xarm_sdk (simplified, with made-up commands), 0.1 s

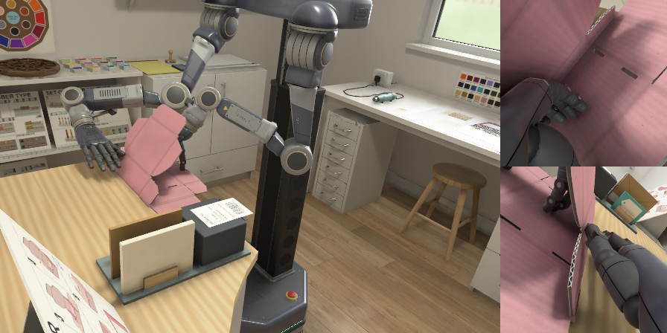R 529 -103 805, -1 31 -95, 0 95 31, 28, tips 55 105 71, 27 143 97, 5 153 102, -18 145 97, -39 120 89. L 388 16 838, 1 5 -100, -96 28 1, 77, tips 14 -1 125, 21 -92 126, 4 -93 125, -12 -93 122, -28 -94 108. Base. Camera 916 985 1389, -59 -68 -43, -78 62 10
right.set_servo_cartesian([528.9, -103.3, 805.1, 161.8, -0.2, -179.7])
right.set_gripper_position(248)
right.move_thumb(55.4, 105.3, 71.3)
right.move_index(26.8, 143.3, 97.2)
right.move_middle(4.5, 153.4, 101.5)
right.move_ring(-17.7, 145.0, 97.5)
right.move_little(-39.1, 120.2, 88.7)
left.set_servo_cartesian([388.5, 16.0, 837.6, 179.7, 3.0, -106.2])
left.set_gripper_position(678)
left.move_thumb(14.4, -1.1, 124.8)
left.move_index(21.5, -92.0, 125.7)
left.move_middle(4.0, -93.2, 125.3)
left.move_ring(-12.4, -92.8, 121.6)
left.move_little(-27.9, -93.8, 107.6)
base.move(0.0, 0.0, 0.0)

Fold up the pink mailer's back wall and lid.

right.set_servo_cartesian([525.3, -104.1, 801.5, 161.9, -0.2, -179.2])
right.set_gripper_position(270)
right.move_thumb(62.6, 102.6, 72.1)
right.move_index(26.9, 143.6, 96.9)
right.move_middle(4.5, 153.5, 101.5)
right.move_ring(-17.7, 145.1, 97.3)
right.move_little(-39.4, 122.5, 85.3)
left.set_servo_cartesian([387.5, 16.7, 829.3, 177.9, 3.3, -106.1])
left.set_gripper_position(688)
left.move_thumb(15.2, -1.1, 125.0)
left.move_index(21.6, -94.6, 125.6)
left.move_middle(3.5, -92.2, 125.4)
left.move_ring(-12.5, -92.7, 121.6)
base.move(0.1, -0.1, 0.0)
